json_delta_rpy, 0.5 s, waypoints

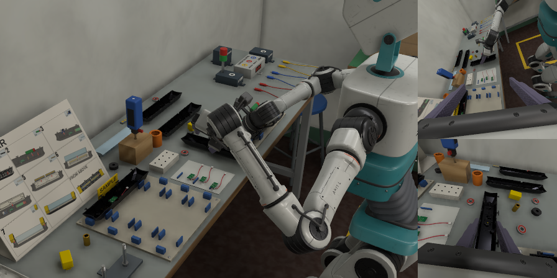R 581 51 27, 70 9 -71, 13 -99 0, 49. L 350 381 288, 41 -62 -67, -91 -24 -34, 128. Base. Camera -283 1373 1009, 48 -71 -52, -82 -57 3

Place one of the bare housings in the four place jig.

{"right": {"position": {"x": -1.3, "y": -19.2, "z": 64.0}, "rotation": {"roll": 0.0, "pitch": -0.1, "yaw": 9.6}, "grip": 0.35}, "left": {"position": {"x": -0.1, "y": 0.0, "z": 0.0}}}
